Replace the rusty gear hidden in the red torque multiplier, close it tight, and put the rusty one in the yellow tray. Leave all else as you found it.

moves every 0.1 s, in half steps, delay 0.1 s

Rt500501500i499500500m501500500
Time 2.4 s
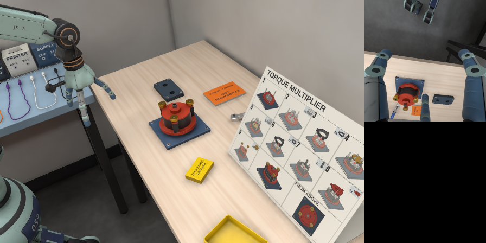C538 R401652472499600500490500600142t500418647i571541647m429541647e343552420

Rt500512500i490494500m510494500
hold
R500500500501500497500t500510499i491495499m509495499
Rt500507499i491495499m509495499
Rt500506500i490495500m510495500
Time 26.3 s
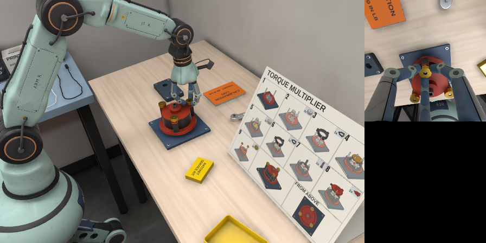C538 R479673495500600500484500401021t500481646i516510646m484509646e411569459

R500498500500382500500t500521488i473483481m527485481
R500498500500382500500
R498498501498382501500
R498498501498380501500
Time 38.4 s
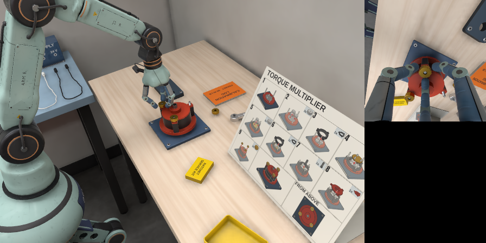C538 R455673496500600500592500540031t500477647i521512647m479512646e396560455

Rt500505500i496498500m504498500
Rt500501500i496498500m499500500
Ri496497500m499500500
Rt500510496i490494495m511493495
R500502500500492500500t500516492i484490490m519489490
R502500499500452500500t500514493i486492491m516491492
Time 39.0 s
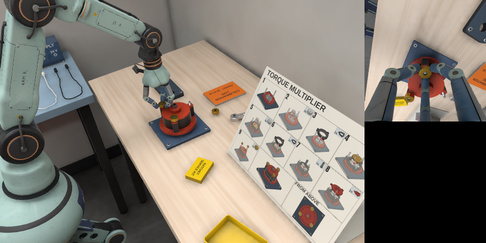C538 R455673496500600500592500540024t500480647i517510647m481511647e396560455

R501498497500406500500t500515492i484490490m518490490
R502498499500386500500t500517492i481489489m520489489
R502498499500382500500t500519491i478487486m523487487
R500498500499382498500t500521489i475486483m525485484
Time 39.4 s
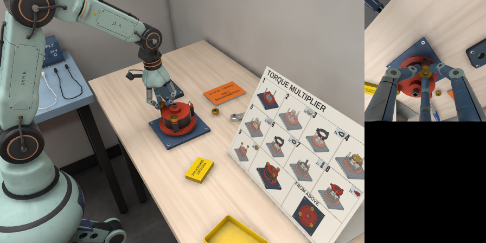C538 R455673496500600500554500584022t500482646i516509646m483510646e396560455

R501498502499382498500t500523487i472485481m527484482
R501498502497382499500
R501498502498384501500
R501498502498380501500
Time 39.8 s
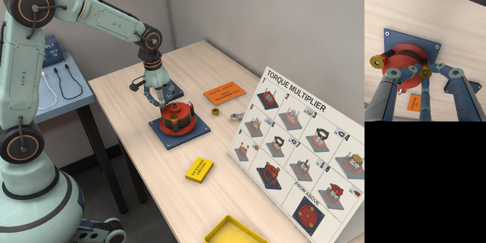C538 R455673496500600500469500595021t500482646i516509646m483510646e396560455

R500498500500382500500
R498498501500382500500
R498498501499384498500
R498498501499382498500
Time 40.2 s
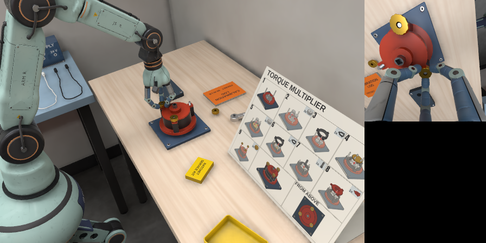C538 R455673496500600500407500536021t500482646i516509646m484510646e396560455

R498498501500390500500t500518491i479488487m520487488
R498498501498430501500t500506498i492496497m507495497
R498498501500484500500t500499500i501501500m499500500
R498496501500546500500t500497500i502502500m497502500
